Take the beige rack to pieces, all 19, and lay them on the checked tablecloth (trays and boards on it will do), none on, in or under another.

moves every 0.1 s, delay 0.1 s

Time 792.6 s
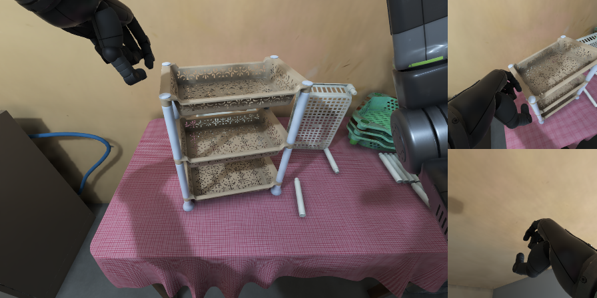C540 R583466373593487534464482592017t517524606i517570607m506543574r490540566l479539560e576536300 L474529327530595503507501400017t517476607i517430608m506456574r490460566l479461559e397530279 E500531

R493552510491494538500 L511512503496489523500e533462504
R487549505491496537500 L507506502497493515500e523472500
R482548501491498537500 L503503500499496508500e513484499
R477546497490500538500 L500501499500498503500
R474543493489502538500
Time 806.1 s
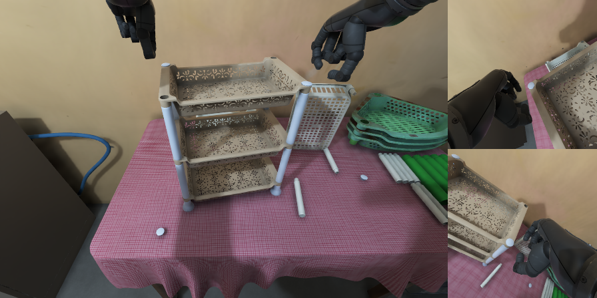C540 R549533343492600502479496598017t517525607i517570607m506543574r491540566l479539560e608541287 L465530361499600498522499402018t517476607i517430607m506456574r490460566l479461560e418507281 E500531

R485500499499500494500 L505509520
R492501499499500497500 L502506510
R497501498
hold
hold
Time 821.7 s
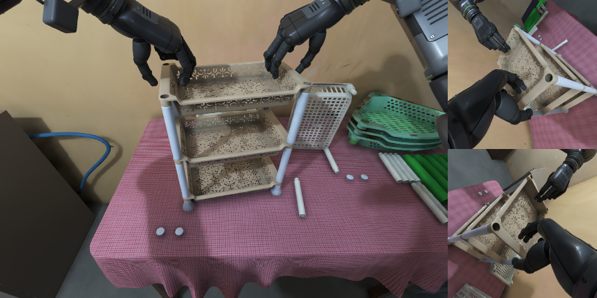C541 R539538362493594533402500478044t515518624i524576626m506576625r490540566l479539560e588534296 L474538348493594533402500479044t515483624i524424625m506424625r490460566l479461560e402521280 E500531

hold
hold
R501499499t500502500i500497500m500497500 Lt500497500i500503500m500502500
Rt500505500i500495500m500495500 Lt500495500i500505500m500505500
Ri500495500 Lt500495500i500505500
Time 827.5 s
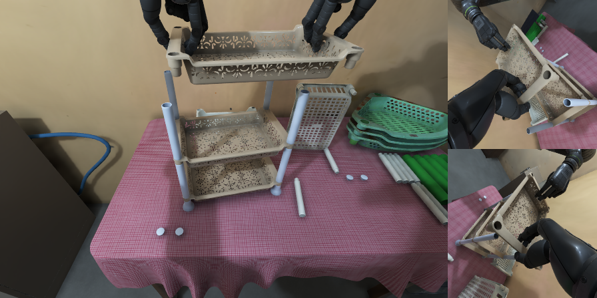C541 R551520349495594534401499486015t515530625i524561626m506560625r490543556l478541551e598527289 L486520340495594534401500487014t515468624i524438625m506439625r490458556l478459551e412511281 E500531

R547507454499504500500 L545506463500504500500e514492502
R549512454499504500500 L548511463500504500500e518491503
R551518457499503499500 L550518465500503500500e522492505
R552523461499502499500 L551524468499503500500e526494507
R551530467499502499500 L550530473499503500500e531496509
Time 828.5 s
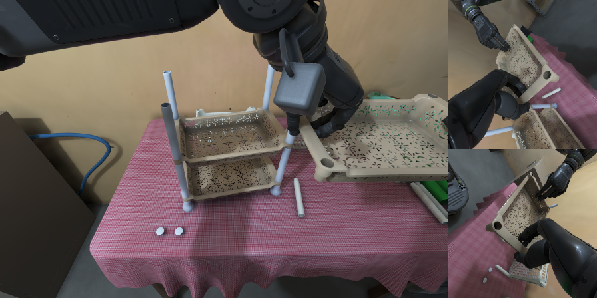C540 R604546314498594535400499497015t514530625i524561626m506560625r490543556l478541551e638550246 L538545312499594534400500497014t515468624i524438625m506439625r490458556l478459551e437507288 E500531

R539554502 L538555503e540520512
R537557505 L536558506e539532515
R533557509e501502491 L532558510e535551520
R530558511 L530559512e532569520
R527558514 L526559514e529570513
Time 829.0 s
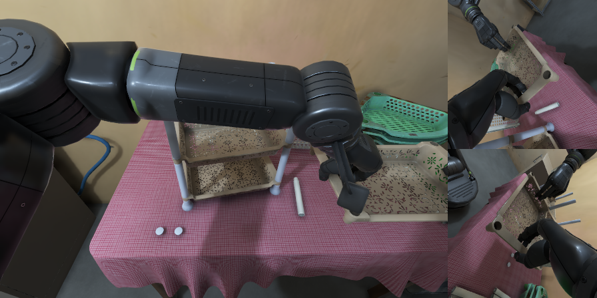C540 R625576316498594534400499497015t514530625i524561626m506560625r490543556l478541551e641552231 L559575314499594534400500498014t515468624i524438625m506439625r490458556l478459551e457522296 E500531

R524559514 L523560515e527566505
R519554512 L518556514e522558500
R513550510 L513552511e518554496
R507537506 L506538507e511539495
R502523502 L501525503e506521496
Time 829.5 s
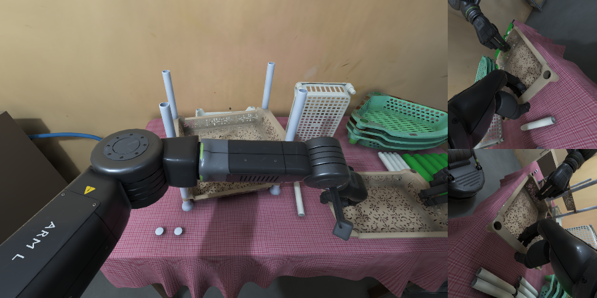C541 R637607323498594534400499497015t514530625i524561626m506560625r490543556l478541551e639558238 L571606321499594534400500498014t515468624i524438625m506439625r490458556l478459551e469555299 E500531

R499513499 L498515500
R499506499500500499500 L498508500
R499503499 L498504500
R499502499t499509497i500494498m500496498 Lt500492498i499506499m500503499r500499500
Rt500503499i500498499m500499499 L499500499t500497499i500502499m500501499
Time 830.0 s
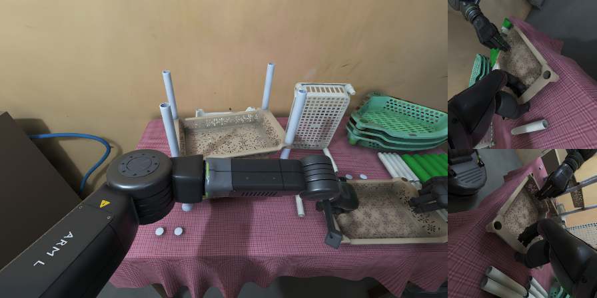C540 R637616324498594534400499497015t514530625i524561626m506560625r490543556l478541551e639560240 L571615322499594534400500498014t515468624i524438625m506439625r490458556l478459551e470562298 E500531

R500499499t500499500i500501500m500501500 Lt500501500i500499500m500499500r500501500
Rt500499500i499502500m500502500 Lt500501500m500499500r500501500
Rt500498500i499502500m500502500 Lt500502500i500498500m500498500
Rt500497500i500502500m500502500 Lt500502500i500498500m500498500
Rt500495500i500506500m500505500r500499501l500499501 Lt500505500i500494500m500495500r500500501l500501501
Rt501491500i500511499m500510500r500499502 Lt500510500i500490500m500489500r500502503l500501504
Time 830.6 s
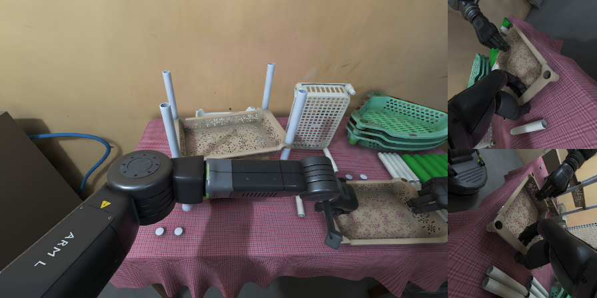C540 R638616324499594534400500497021t514528625i523564626m506563625r490543556l478541551e639560240 L571615322499594534400500498020t515471624i524436626m506437625r490458556l478459551e470562298 E500531

Rt501490500i500512499m500512500r500498506l500499504 Lt500511500i500490500m500489500r500501506l500501503
Rt501494499i500508499r500499504l501499503 Ll501501506
Rt500497500i500503500r500497504l501499506 Lt500503500r500500503
Rr500498503 Lt500501500m500499500r500500502l501501504
Rr500499503 Lr500500502
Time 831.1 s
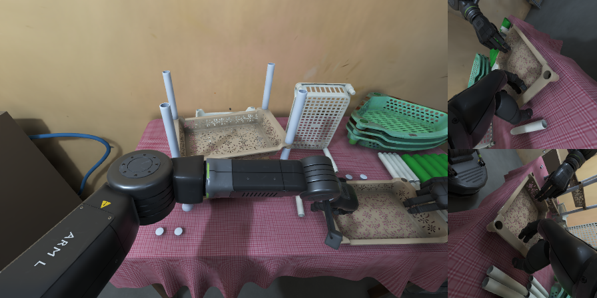C540 R638616324499594534400500497044t515517624i524577625m506576625r490540561l478539555e639560240 L571615322499594534400500498043t515482624i524424626m506424625r490460563l479461558e470562298 E500531

Rl500500502 Lr500500502l500500501
Rr500500502 Lr500500502
Rr500501502
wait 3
R498498499 L498499500
R497498499
hold
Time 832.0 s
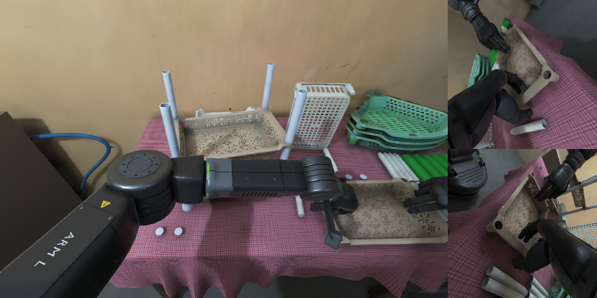C540 R638616324499594534400500497045t515517625i524577625m506576625r490540566l478539559e639560239 L571615322499594534400500498044t515483624i524424626m506424625r490460566l479461560e470562298 E500531

L499499499
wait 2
R499494498 L499495498
R499488497 L499488496
R499478494 L499477494
R498472492499501501500t500504500i500497500m500497500 L497467493499499499500t500497500i500504500m500502500
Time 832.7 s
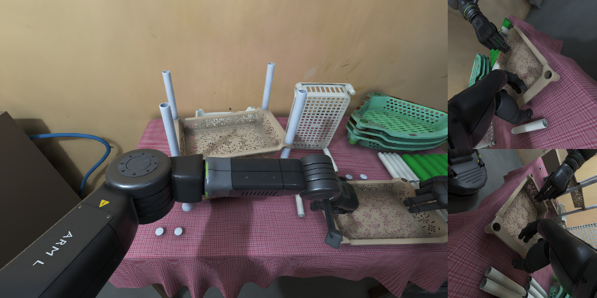C540 R637615323499594534400500497045t515517625i524577625m506576625r490540566l478539559e639559239 L571614322499594534400500498044t515483624i524424626m506424625r490460566l479461560e469561298 E500531

R496469493496503503500t500506500i500495500m500495500 L492455494496498497500i499502500m500501500
R493469495494505505500t500502499i500499500m500499500 L486445496494497496500t500493499i499504499m500503500r500500499l500500499e485472505
R490472498493506506500t500507499i500497500m500498500r500500499l501500499 L479439500493496495500t500497500i500502500m500503501r500500501l501500500e479459505
R487476500492507507500t500501500i500498500r500500501l501500500 L475434502492496494500t500497500i500503500m500501500r499500500l501500500e473451502
R485480502491508507500t500503500r499500500 L471434503491495494500t500500501i500501500m500501500r500500501l500500501e472464500
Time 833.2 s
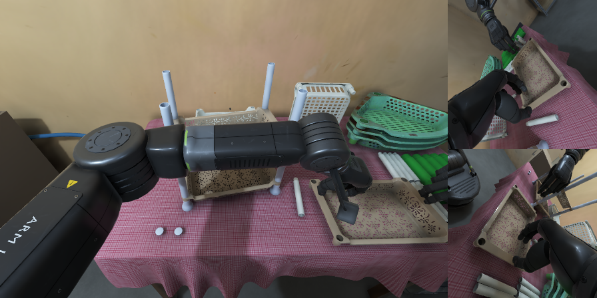C541 R635599320495596527400494504036t515522624i524573625m506573625r490540566l479539559e640556237 L566589319503596527400505493035t515477624i523428625m506427625r490460565l479461559e462547301 E500531

R483482503491508507500t500498500r500500501 L467434505490495494500m500501500e471476499
R482483505491508507500t500499500 L463438506490495494500t500501500i500499500e471484499
R480483506491508508500 L461439507490494494500e473485498
R479484506490509509500 L459441507489494494500e472486496
R477484507489509509500 L455443508488494493500e471487495
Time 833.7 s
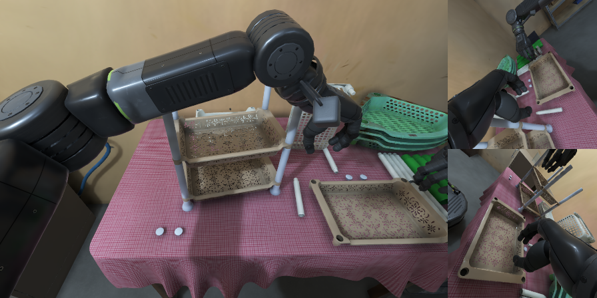C540 R626590322485598512404483521034t515523624i524571625m506572625r490540566l479539559e639557242 L549556321513598512403515482034t515478625i524429625m506428625r490460566l479461560e445534300 E500531

R476483508488510510500 L451447509487493492500e469490494
R473483509487511511500 L447450510486492492500e466493492
R471483510487512511500 L444457510485491491500
R468483511486513512500 L440463510484490491500
R464481513484515513500 L434472511482488490500
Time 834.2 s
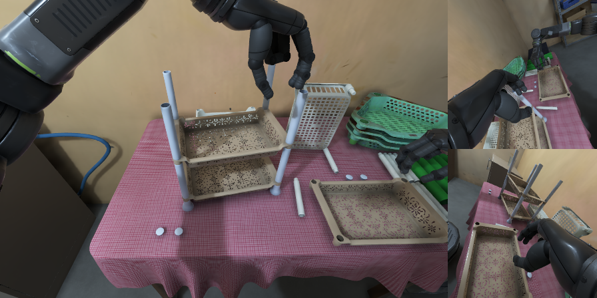C540 R612582326467594494414473544034t515523624i524571625m506572625r490540566l479539559e637558248 L524528325528596491409523464035t515478624i524429625m506428625r490460566l479461560e427529296 E500531

R461479514482516515500 L431482511481487488500e454514485
R457479514481517516500 L429496511479485487500e450522481
R455479515481518517500 L429509510478485487500e450529477
R454479515480518517500 L434524509478484487500e452536473
R453479515480518517500 L440536509477483486500e454540468
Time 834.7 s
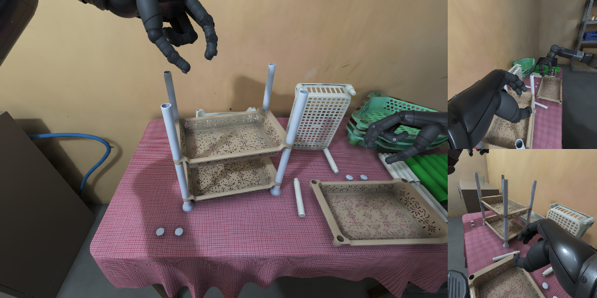C540 R590571333440577479440473575034t515523624i524571625m506571625r490540566l479539559e636559252 L489522330553579470428524435035t515478624i524429625m506428625r490460566l479461560e402539287 E500531

R452477516481517517500 L450546507478483486500e458540463
R453478515482516516500 L460551504480484487500e465536462
R454477514483515514500 L475550500481485488500e472530463
R457477512485514512500 L490544496484487489500
R468482508489510509500 L501529494489490492500
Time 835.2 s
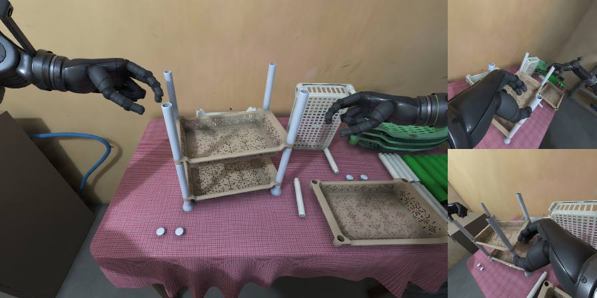C540 R565559342415548479471491595034t515523624i524571625m506571625r490540566l479539559e634559256 L466544333580548465457508410035t515478624i524429625m506428625r490460566l479461560e382558267 E500531

R481489505494506506500 L505515495493494496500
R491494502
L502501499499499500500
R500499499
hold
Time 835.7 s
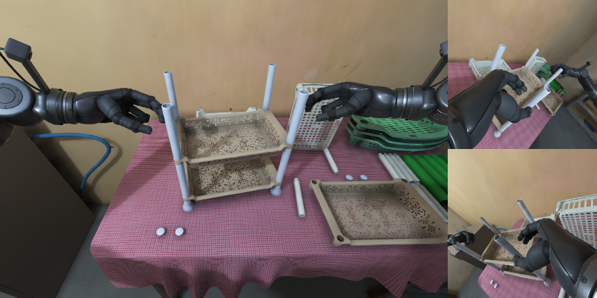C540 R554553345409537483481500598034t515523624i524571625m506571625r490540566l479539559e632558260 L467553332587538469467500406035t515478624i524429625m506428625r490460566l479461560e378562261 E500531

hold
hold
R501499499
L501499499
R501499499
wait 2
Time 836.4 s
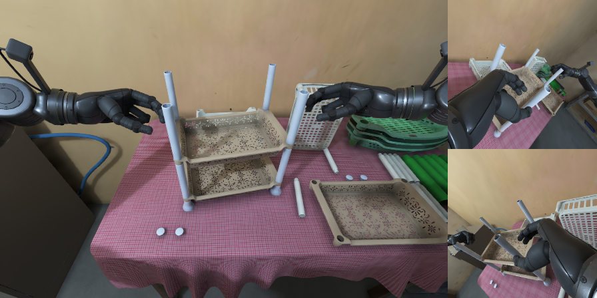C540 R554553345409537483481499598034t515523624i524571625m506571625r490540566l479539559e633558259 L468553332587538469467500406035t515478624i524429625m506428625r490460566l479461560e378562261 E500531

hold
R495499498 L503499498
R489500498 L508500496
R483500497e498496505 L513501493
R480500496 L516501492
R483500496 L515501493
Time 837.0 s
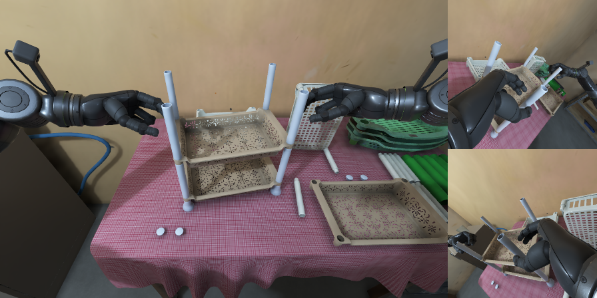C540 R549553344409537483481500598034t515523624i524571625m506571625r490540566l479539559e632557260 L472553330587538469467500406035t515478624i524429625m506428625r490460566l479461560e379562261 E500531

R488500497 L511500495
R494499498 L505499497
hold
L500499499
Rt500502500i500497500m500498500 L500499499t500497500i500503500m500503500
Rt500505500i500495500m500495500 Lt500495500i500505500m500505500
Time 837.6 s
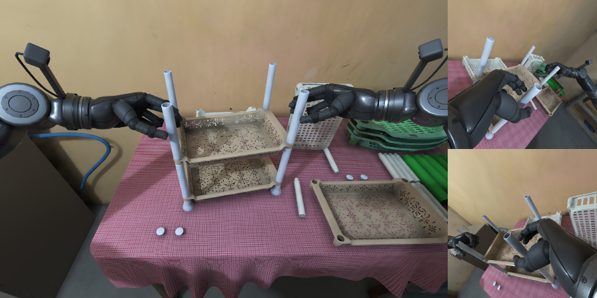C540 R545554343409537483481499598034t515523624i524571625m506571625r490540566l479539559e632557261 L476554329587538469467500406035t515478624i524429625m506428625r490460566l479461560e379562262 E500531

Ri500495500 Lt500495500i500505500m500505500
Rt500504500i500495500m500495500 Lt500495500i500505500m500505500
Rt500504500i500495500m500495500 Lt500495500i500505500m500505500
Rt500504500i500495500m500495500 Lt500495500i500505500m500505500
Rt500504500i500495500m500495500 Lt500496500i500505500m500505500
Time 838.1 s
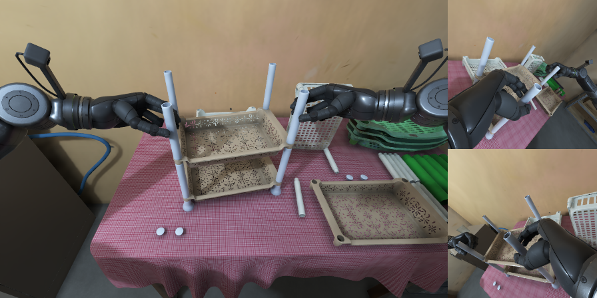C540 R545554343409537483481499598021t515528624i524564625m506565625r490540566l479539559e632557261 L476554329587538469467500406020t515471625i524436625m506436626r490460566l479461560e379562262 E500531

Rt500504500i500495500m500495500 Lt499500500i500505500m500503500
Rt500502499i500499499m500499499 Lt500496499i500502499m500502499l500500499
Rt501508497i499497498m500498498r500500498l500500499 Lt501490497i499503499m500503498r500500498l500500498
Rt501514496i499495498m500496498r500500497l500500497 Lt502484495i499504498m500505497r500500497l501500497
Rt501514496i499493498m500494498r500500497 Lt501484495i499506498m500506497
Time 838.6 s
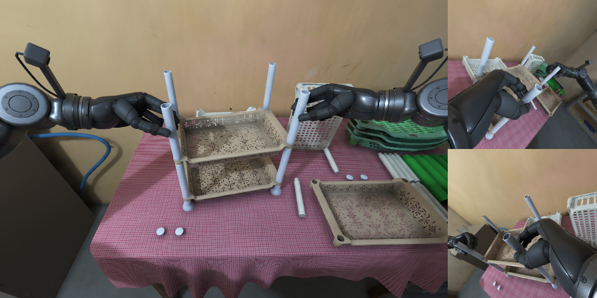C540 R545554343409537483481499598015t515530624i524560625m506561625r490540566l479539559e632557261 L476554329587538469467500406015t515469625i524439625m506439626r490460566l479461559e379562262 E500531

Rr500500497l501500497 Li499507498m500508497r500500497l501499497
R499495499m500493497r500500497 L500495499t501486496r500500497
R499491499r500500497l501501498 L500491499r500500497l500500498
R500485499m499493497r500500497l500500498 L500485499r500500497l500500498
R500482499 L500482499
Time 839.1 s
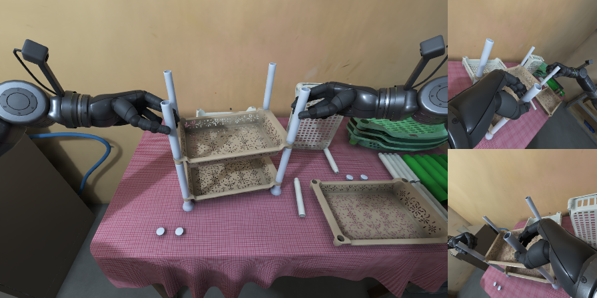C540 R545552343409538483481499598014t515532624i524560625m507561625r490540561l479540555e631556262 L476552329587538469467500406014t515468624i524439626m507439625r491460561l479460555e379562263 E500531

R500487499r500501497l500500498 L500487499r500499497l500499498
hold
hold
R499493497501499498500r499501499l500501499 L499494498r499499499l500499498
R499488492503498494500 L498489497501500502500e499491500
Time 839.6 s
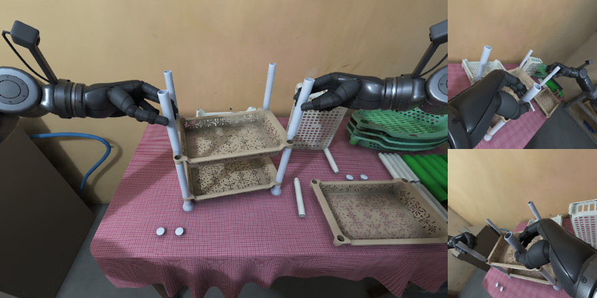C540 R545548343409538483481500598013t515532624i524560625m506561625r491541557l479540552e631555263 L476547329587538469467500406014t515468624i524439626m507439625r491459558l479459552e380560264 E500531

R499487483509494487500 L494488496501499506500
R498492474514490481500r500501499l500501499 L490493494502498509500t502486496r500499499
R497504469517488477500 L487506491502498513500
R496518467518487474500 L484519490503497516500
R495531468518486473500e505494490 L484530490504496520500
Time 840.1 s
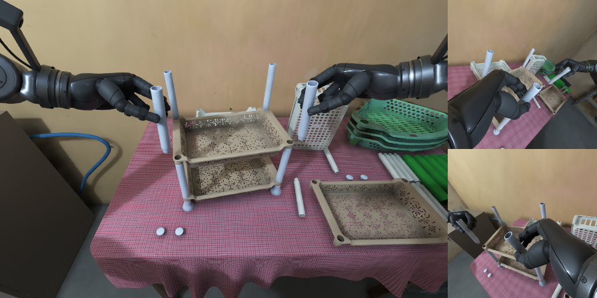C540 R545546334425563482467488594013t515532624i524560625m506561625r490542556l478541551e632551261 L472546327582549472469498405014t516468624i524439626m507439625r490458556l478458551e378555262 E500531

R493539472518486474500 L484536489504496523500
R493544477518486474500 L485541488504496526500
R492548481518486474500 L486546489505495530500
R492550485518486475500 L487548489505494533500
R493551489517487476500 L489549489506494534500
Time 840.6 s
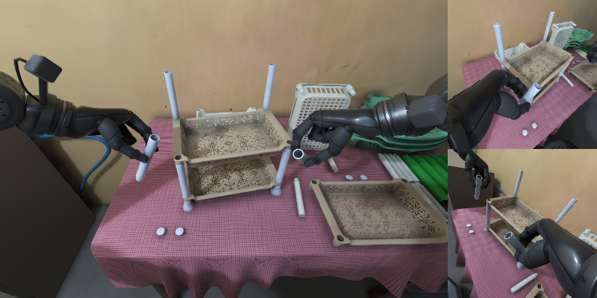C540 R544569321468594496437482576013t515532624i524560625m506561625r490542556l478542551e634550258 L462568322554582482479493403014t516468624i524439626m507439625r490458556l478458551e375552256 E500531

R494551493516489478500 L490550490506494534500e509498517
R495551497514490480500e494509511 L491551491506494534500
R496553499513490481500 L492553493506494535500
R498550501513491483500 L495552494506494534500
R499549500511493486500 L497551494505495530500
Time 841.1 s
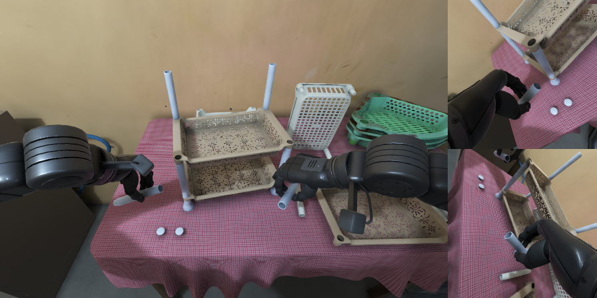C540 R542597319505598521417492556013t515532624i524560625m506561625r490542556l478542551e631556263 L454596318496600494495494400014t516468624i524439626m507439625r490458556l478458551e381553267 E500531

R499544500508494489500 L499547496504496524500
R499534500505496493500 L499536497503498515500
R500524499 L500526498502499507500e513512510
R500514499 L500515499
R500507499t501509497i499495498m500495498r500501500 L500509499500500501500t500489497i499506498m499505498r500499500
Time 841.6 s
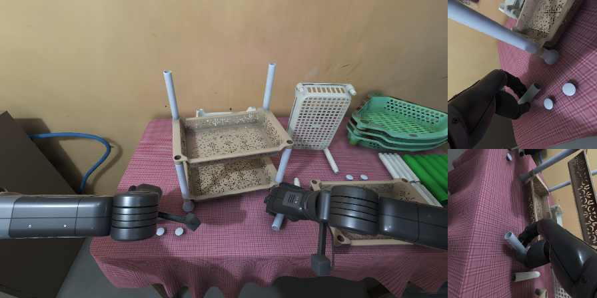C540 R542618320519592534412500547013t515532624i524560625m506561625r490542556l478542551e628565266 L452618316461592499503500400014t516468624i524439626m507439625r490458556l478458551e393562280 E500531

R500504500t500503499i500498499m500498499 L500505499t500496499i500502499m500502499r500499500
Rt500499500i500501500m500501500r500499500 L500502499t500501500i500499500m500499500r500501500
R500500499t500499500i500502500m500502500r500499500 L500500499t500501500i500498500m500499500r500501500
Rt500499500i500503500m500502500 Lt500502500i500498500m500498500
Rt500498500i500503500m500502500 Lt500502500i500497500m500498500
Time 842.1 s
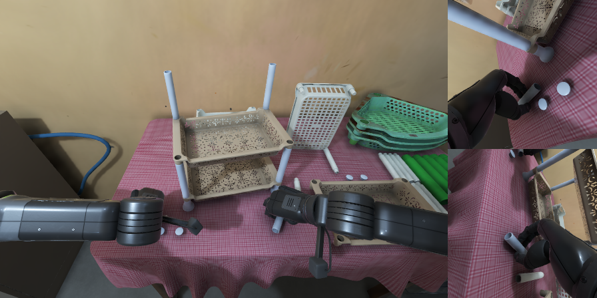C540 R542621320519592534412500548017t515530624i524561625m506562625r490542556l478542551e628566266 L452621316460592499503500400017t516470624i524438625m507438626r490458556l478458551e394563280 E500531

Rt500495500i500508500m500506500r500500501l500499501 Lt500505500i500493500m500494500r500500501l500501501
Rr500498503 Lt500505500i500491500m500494500r500502503
Ri500507500r500499506l501498505 Li500492500r500501506l500501504
Rl501499504 Li500495500l500501503
Ri500503501r500500503 Lr500500503l501501506
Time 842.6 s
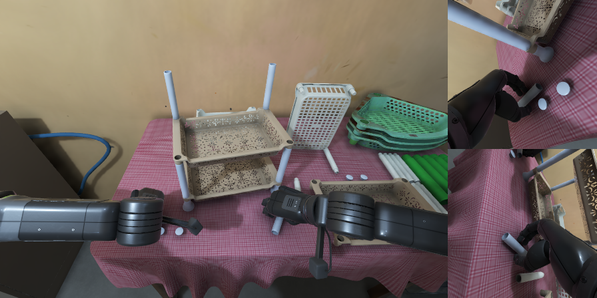C540 R542621320519592534412500548029t515525624i524569625m506569625r490540559l478540553e628566266 L452621316461592499503500400030t515475624i524429625m507431626r490460559l478459552e394563280 E500531

R499495499i500500501r500500502l500500502 L500495499r500500502
R499489498t500497500i500501500m500502500r500500502 L501489500500500499500t500502500i500499500m500498500r500500502l501501504
R499477496499502502500r500500502l500500502e502488500 L503478501500500496500i500501500r500500502l500500502
R499464495498506505500m500502500r500500502l500500502e504481499 L503468503500500493500r500500502l500500501
R502450496495511511500i500499500r500500502e507479493 L501458509500500486500r500500502
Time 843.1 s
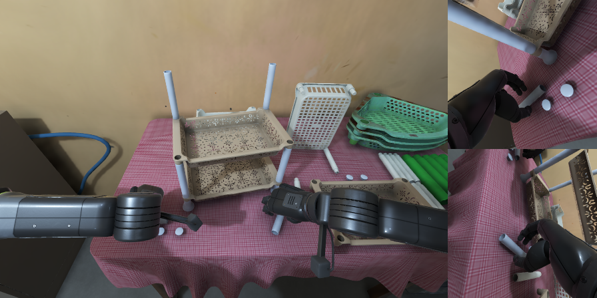C540 R542616319518593533413499549033t515523624i524572625m506570625r490540564l478539557e628564265 L453617317463593499503500400034t515477624i524427625m507429626r490460564l479461559e393561280 E500531

R505442499493516515500i500499500l500500501 L498454516499500480500i500501500
R507439502492519519500l501500501 L494454522499500475500
R509442506492522521500 L491458526500500473500
R510447511493523522500 L489461529501500472500e478492470
R510454514494523522500 L489464530501500473500
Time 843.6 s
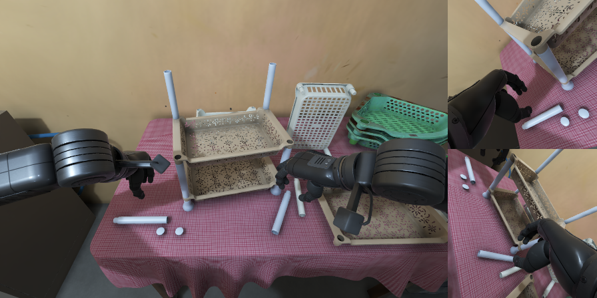C540 R544588319498598519434484573034t515522624i524571625m506571625r490540566l479539559e633554260 L453594326499600498502498400034t515477624i524429625m507429626r490460566l479461559e382554268 E500531

R510460518495524523500 L489465531501500474500
R509465521495524523500 L490468530500500474500
R508470524497523523500e501496498 L490471529500500475500
R508473528498523524500 L491472529500500476500
R508478531498522524500 L492473528501500477500
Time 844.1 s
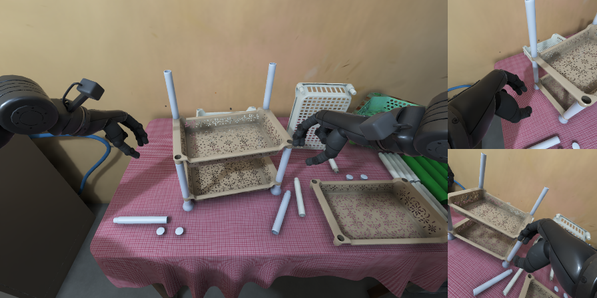C540 R548567330464592518480474594034t515522624i524571625m506571625r490540566l479539559e634551257 L449576342545589499501498400034t515477624i524429625m507429626r490460566l479461559e377553260 E500531

R506481533499522524500 L494474528501499478500
R505484537500522525500 L497475528501499479500
R504486541500522526500 L499475527501500479500
R501489546500521526500 L503477526501500480500
R497491548501520525500e481511529 L508479524500500481500
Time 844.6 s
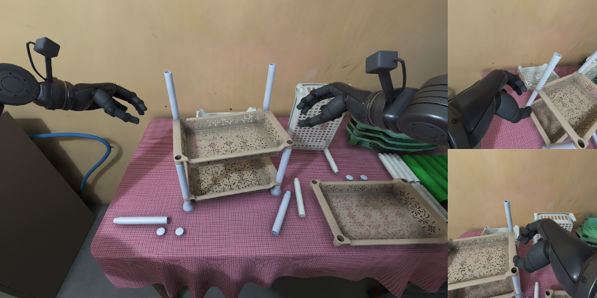C540 R550557350437569536531480593034t515522624i524571625m506571625r490540566l479539559e631554263 L447562358577564500501499400034t515477624i524429625m507429626r490460566l479461559e380557265 E500531

R492493550502519525500e476513533 L516482522500500483500
R487495547502516522500 L521486517501500485500
R486498534502511516500 L520491511501499489500
R488498520501507510500 L515494505500499494500
R494498508501503505500 L509496500500500498500
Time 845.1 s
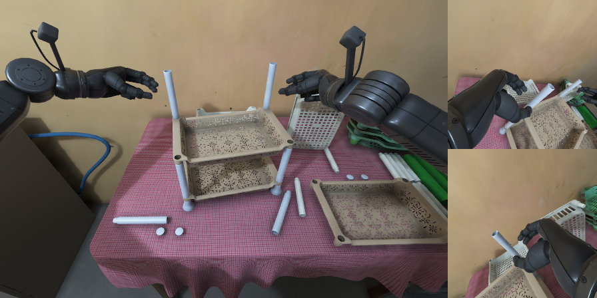C541 R544553374428541556561498579034t515522624i524571625m506571625r490540566l479539559e619561277 L455553368592540500500500400034t515477624i524429625m507429626r490460566l479461559e387561273 E500531

hold
hold
R500499499
R499499500
R496500502 L504500499e501498501
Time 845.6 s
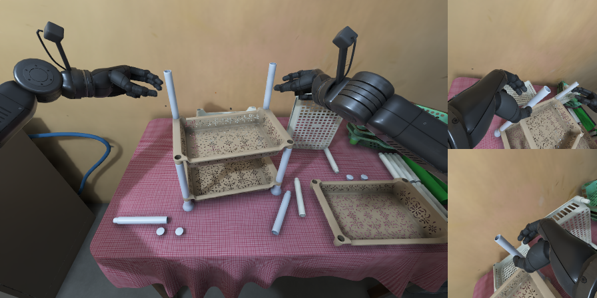C541 R543552377428537559563500577034t515522624i524571625m506571625r490540566l479539559e616562280 L458552369593538500500500400034t515477624i524429625m507429626r490460566l479461559e388561274 E500531

R493500505 L510501499e502498502
R489500509 L516501499e504499504
R486501511 L519502499e505500505
R488501510 L517501499
R492500506 L512500499
